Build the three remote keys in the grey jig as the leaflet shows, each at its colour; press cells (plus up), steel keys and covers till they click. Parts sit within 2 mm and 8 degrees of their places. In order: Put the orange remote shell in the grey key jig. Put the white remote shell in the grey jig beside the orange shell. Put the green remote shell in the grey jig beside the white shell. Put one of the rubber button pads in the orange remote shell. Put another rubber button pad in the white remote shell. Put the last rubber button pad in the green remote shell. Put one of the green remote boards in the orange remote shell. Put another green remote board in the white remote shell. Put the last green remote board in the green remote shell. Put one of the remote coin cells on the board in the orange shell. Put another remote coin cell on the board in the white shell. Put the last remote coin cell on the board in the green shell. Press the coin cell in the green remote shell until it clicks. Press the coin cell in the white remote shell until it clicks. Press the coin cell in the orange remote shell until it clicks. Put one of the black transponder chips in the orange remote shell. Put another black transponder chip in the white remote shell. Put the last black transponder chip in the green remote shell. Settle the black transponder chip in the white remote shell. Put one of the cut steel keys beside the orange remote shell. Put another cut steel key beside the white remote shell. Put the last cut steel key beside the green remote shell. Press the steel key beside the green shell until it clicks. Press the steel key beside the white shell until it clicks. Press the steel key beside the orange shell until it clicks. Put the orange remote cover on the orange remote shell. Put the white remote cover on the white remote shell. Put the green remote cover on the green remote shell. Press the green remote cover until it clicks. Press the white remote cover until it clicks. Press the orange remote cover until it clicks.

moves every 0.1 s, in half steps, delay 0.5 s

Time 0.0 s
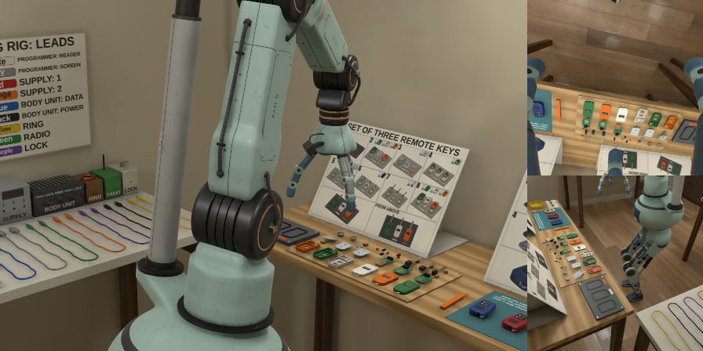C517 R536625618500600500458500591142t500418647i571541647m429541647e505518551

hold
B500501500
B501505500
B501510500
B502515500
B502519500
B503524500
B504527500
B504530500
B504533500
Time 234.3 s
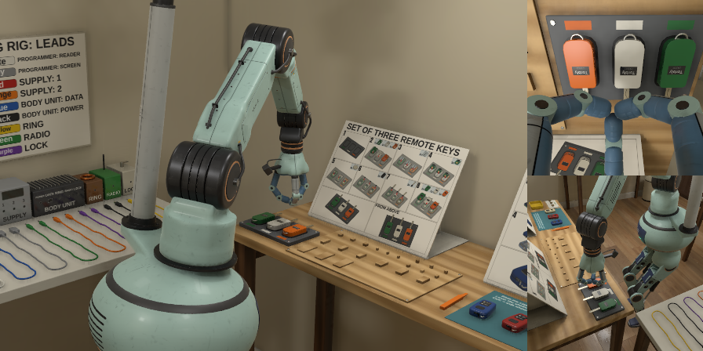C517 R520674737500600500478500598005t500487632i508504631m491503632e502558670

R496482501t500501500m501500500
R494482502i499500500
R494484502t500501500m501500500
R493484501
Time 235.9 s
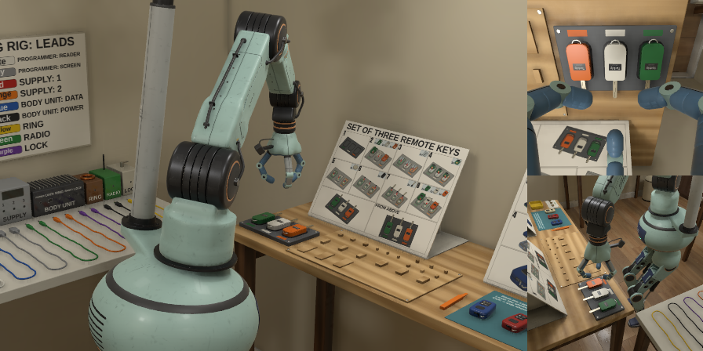C517 R514660738500600500478500598049t500468633i528516633m472516633e498552666

hold
hold
hold
hold
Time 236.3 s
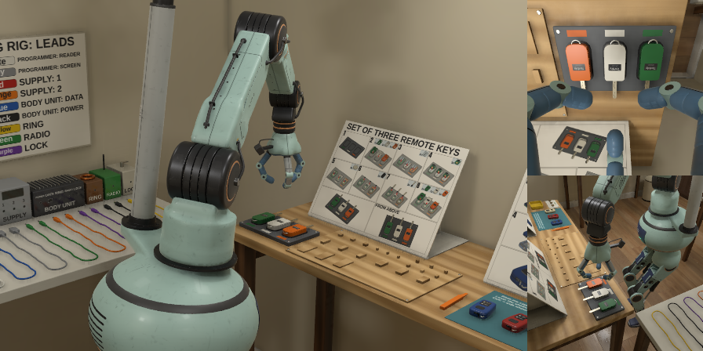C517 R514661738500600500478500598049t500468633i528516633m472516633e498552667

hold
hold
hold
hold
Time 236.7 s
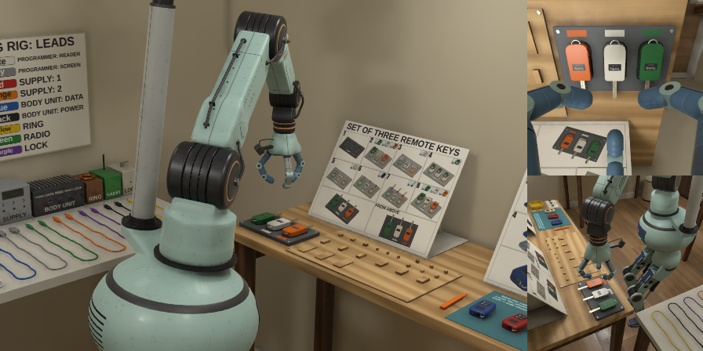C517 R514661738500600500478500598049t500468633i528516633m472516633e498552667

done
